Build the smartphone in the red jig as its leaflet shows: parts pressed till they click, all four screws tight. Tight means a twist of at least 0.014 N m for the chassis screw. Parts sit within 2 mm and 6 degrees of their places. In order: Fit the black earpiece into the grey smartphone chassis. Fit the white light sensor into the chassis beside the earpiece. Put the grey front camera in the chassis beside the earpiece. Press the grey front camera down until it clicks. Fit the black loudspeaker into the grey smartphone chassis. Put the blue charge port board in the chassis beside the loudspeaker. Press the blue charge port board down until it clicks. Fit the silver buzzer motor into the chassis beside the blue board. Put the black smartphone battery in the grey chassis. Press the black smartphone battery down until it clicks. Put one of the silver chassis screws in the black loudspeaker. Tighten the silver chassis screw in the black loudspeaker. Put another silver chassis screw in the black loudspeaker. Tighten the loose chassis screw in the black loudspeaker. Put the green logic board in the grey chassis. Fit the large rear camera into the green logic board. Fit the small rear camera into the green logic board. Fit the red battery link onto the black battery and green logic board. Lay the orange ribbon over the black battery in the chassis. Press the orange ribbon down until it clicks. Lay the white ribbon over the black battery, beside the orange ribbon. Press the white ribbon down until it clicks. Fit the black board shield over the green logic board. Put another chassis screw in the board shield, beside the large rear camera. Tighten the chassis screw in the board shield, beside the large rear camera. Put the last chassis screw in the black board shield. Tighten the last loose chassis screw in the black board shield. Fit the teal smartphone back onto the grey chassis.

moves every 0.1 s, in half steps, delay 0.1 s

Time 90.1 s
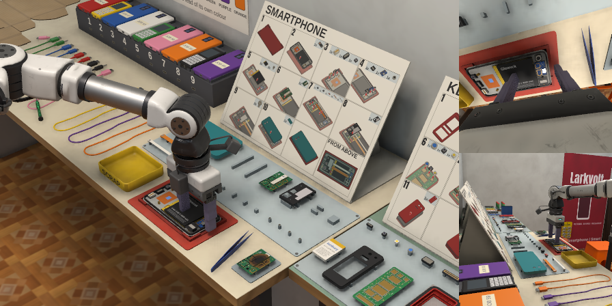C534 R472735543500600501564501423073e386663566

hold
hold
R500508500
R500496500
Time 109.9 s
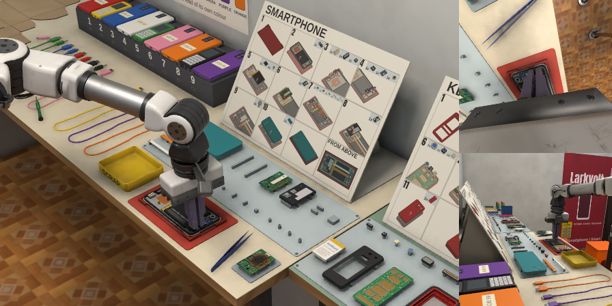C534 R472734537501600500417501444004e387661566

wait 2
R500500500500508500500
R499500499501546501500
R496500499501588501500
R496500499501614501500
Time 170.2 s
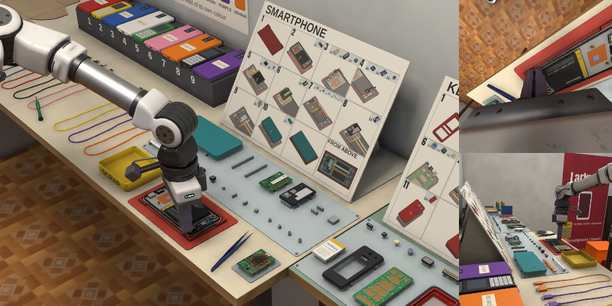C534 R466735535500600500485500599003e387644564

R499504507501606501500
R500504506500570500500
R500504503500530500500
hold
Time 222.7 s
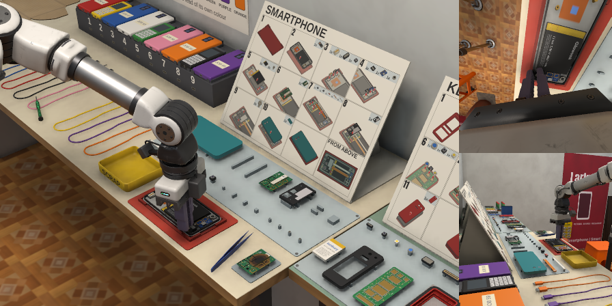C534 R466733536500600501543499590015e387642564

R563486549500454500500
R584494565499442499500
R590498571499436499500
R593498573499434499500
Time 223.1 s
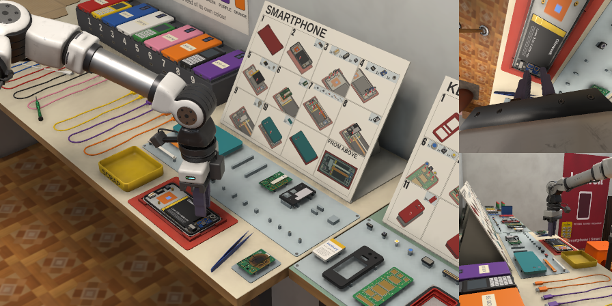C534 R477730544500600500518500598019e394642563

R594498575500434500500
R594500572500434500500
R594500572500434500500
R588500569500436497500
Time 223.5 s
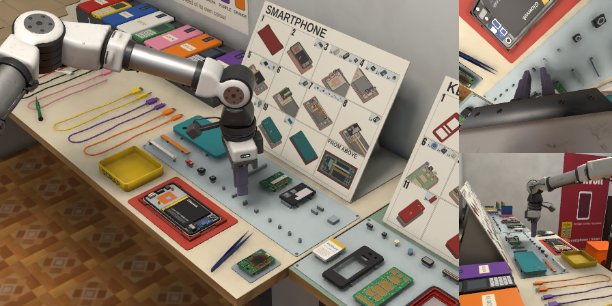C534 R498730560500600499467501594019e413649560

R580504564500442497500
R554514544501460499500
R528524523503480500500
R509520508
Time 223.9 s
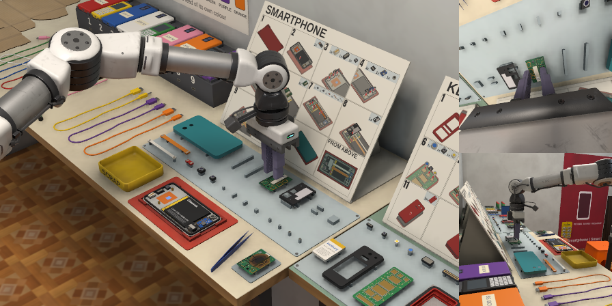C534 R511730571501600498438502579019e424654555

hold
hold
R500500500500500500500
hold
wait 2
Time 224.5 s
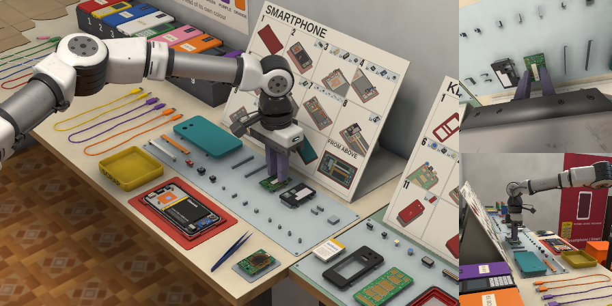C534 R512733572501600499436501577019e426655555

R500508500
R500516500
R500516500501500501500
hold
R500502500
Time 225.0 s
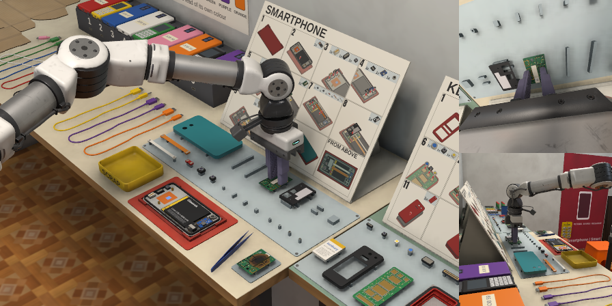C534 R512735572500600499436501577019e426656555

hold
hold
R500500500500500500480
hold
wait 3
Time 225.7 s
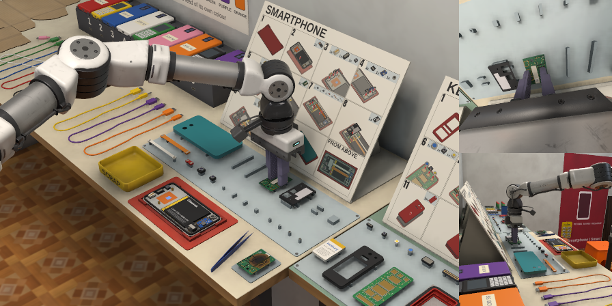C534 R513735572500600500436500577009e426656555

R500500500500500503500
hold
R500502500500500500500
hold
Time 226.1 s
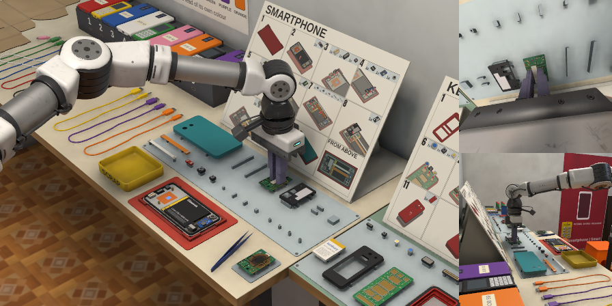C534 R513735572499600500436500577008e427656554

hold
R500486500
R494470497
R466464493
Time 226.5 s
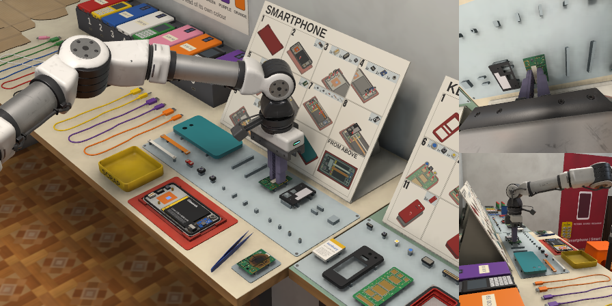C534 R513734572500600500436500577008e426656554

R430470488
R400482482
R386492480
R381500479
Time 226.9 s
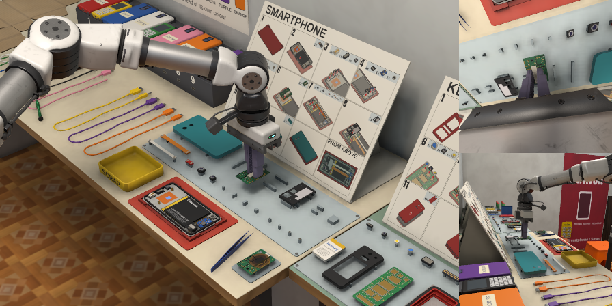C534 R498729569500600500436500577008e414648559

R381502479
R383502477
R384502479
R389506480
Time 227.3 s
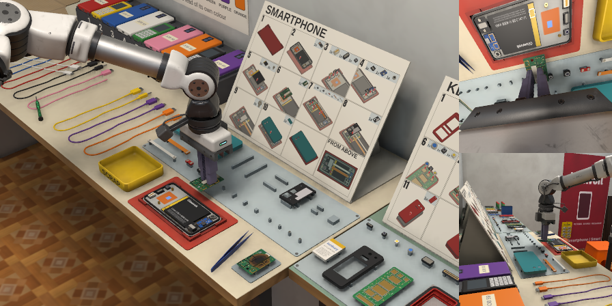C534 R471729564500600500436500577008e387640563

R399510481
R431520486
R467526494
R493522499
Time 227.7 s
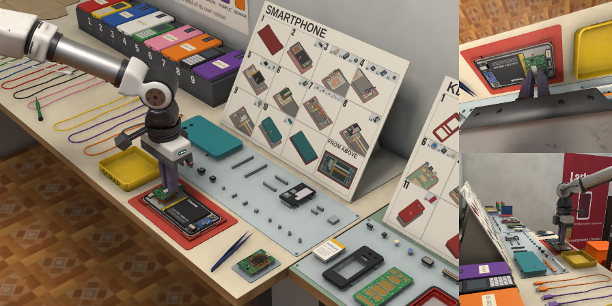C534 R457732562500600500436500577008e375637562

R500510500
hold
hold
hold
hold
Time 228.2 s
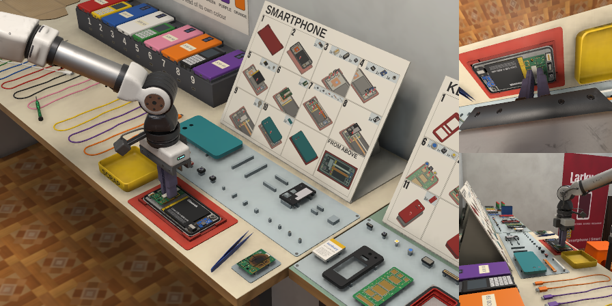C534 R457734561500600500436500577008e375638563

hold
R499500501501500499500
R499502501503500497500
R499508501
R500514500
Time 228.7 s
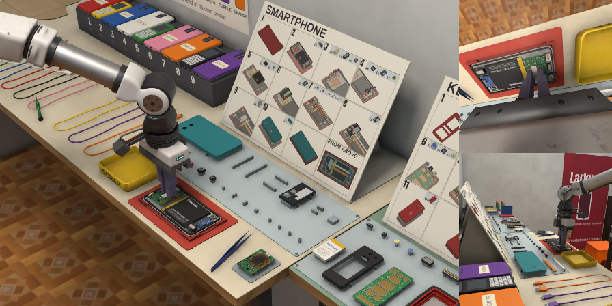C534 R457734562501600501436500577008e374638562

R501518501
R501522501
R501524501
hold
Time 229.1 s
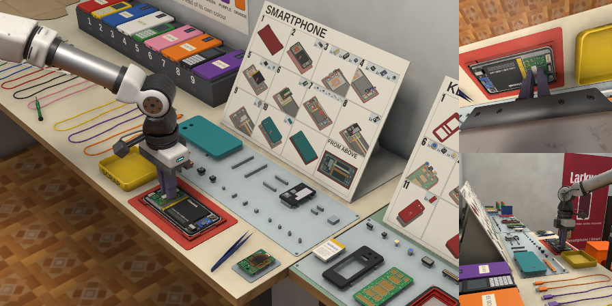C534 R457735562500600501436499577008e374639563

hold
R500512500
R500504500
R501502499
hold
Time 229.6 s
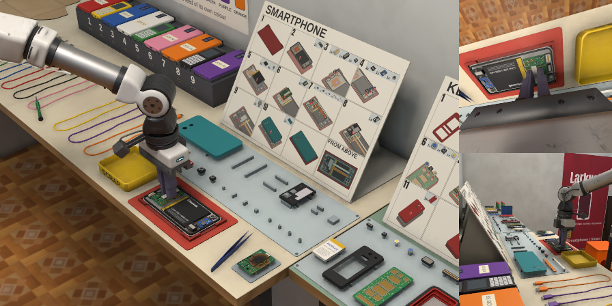C534 R457735562501600501436499577008e374639563

hold
hold
hold
hold
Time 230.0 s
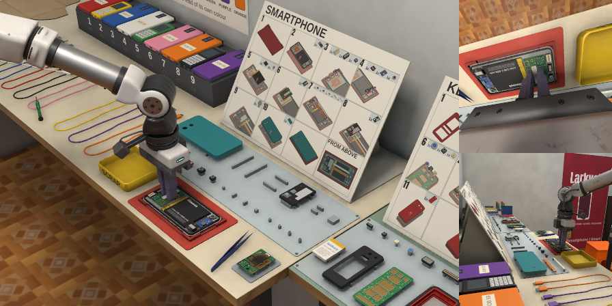C534 R457735562501600501436500577008e374639563

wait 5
R501500501
R503500500499500499500
R501502499
R500506500
R500510500
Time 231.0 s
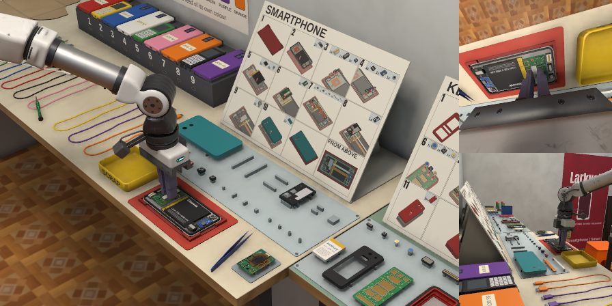C534 R457735562501600500436501577008e374639563

R500514500
R500512500
hold
R500514500
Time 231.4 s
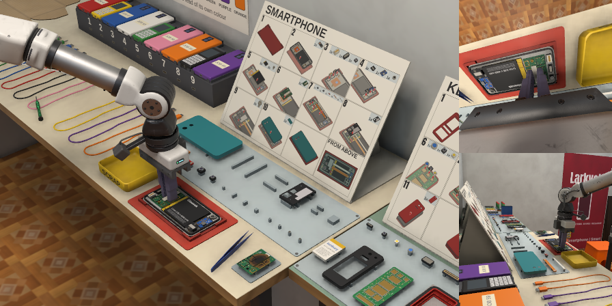C534 R457736562502600501436501577008e374640563

hold
hold
R500506500500500500510
R500500500500500500506
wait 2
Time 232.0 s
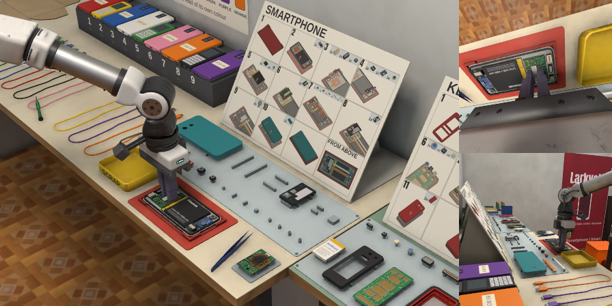C534 R457736562502600501436501577008e374639563

hold
hold
R500496500
R499492501
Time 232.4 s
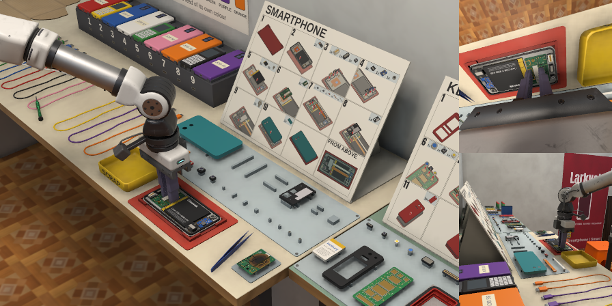C534 R457736561502600501436501577014e374639563

R500480500
R500472500
R500478500
hold
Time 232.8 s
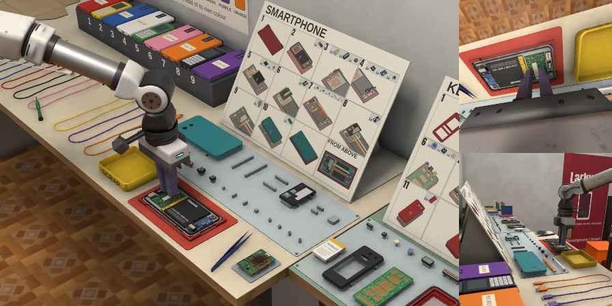C534 R457732562502600501436500577014e373638562

R500500500
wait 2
R503494506500510500510
R509490514500526500500
R518492527501554501500
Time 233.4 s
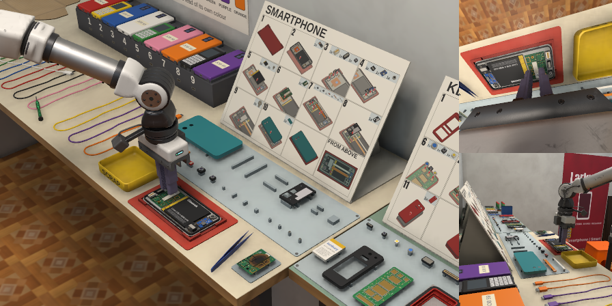C534 R457731562502600501438501578014e373637562

R527498538501578501500
R533500547501596501500
R535500551501604501500
R536498552503610503500
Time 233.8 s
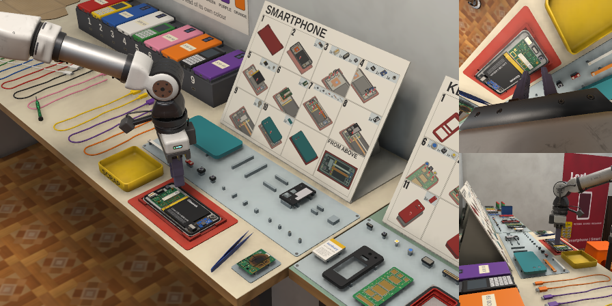C534 R462730569501600500481500598024e376641563

R536500552503610503500
R535502551503604503500
R531504547503594503500
R523512531501566501500
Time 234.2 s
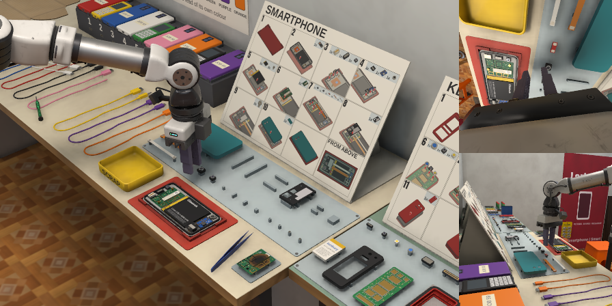C534 R470730580500600501559499581024e385649565

R512520516501536501500
R503518506500514500500
hold
hold
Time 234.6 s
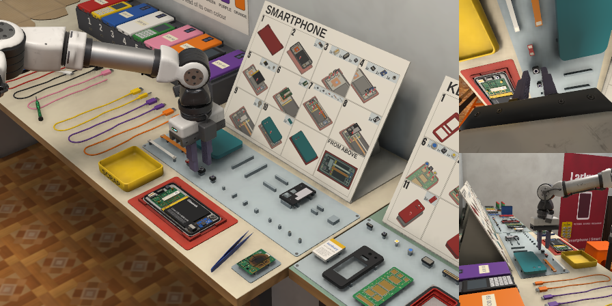C534 R472733583500600501577500564024e387652566

hold
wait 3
R500508500
R500514503497500500500
R500514503
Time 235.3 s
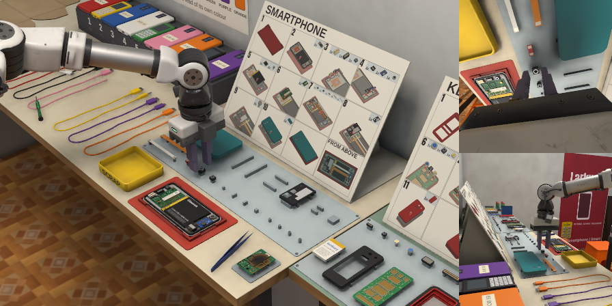C534 R472733584500600501577499564024e387652566

R499508501
hold
hold
hold
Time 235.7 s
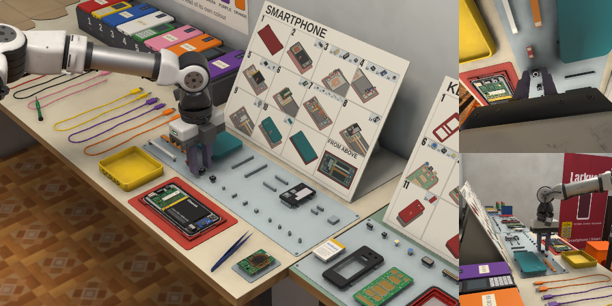C534 R472735584500600500577500564024e387653566

R501500499500500500476
hold
hold
hold
hold
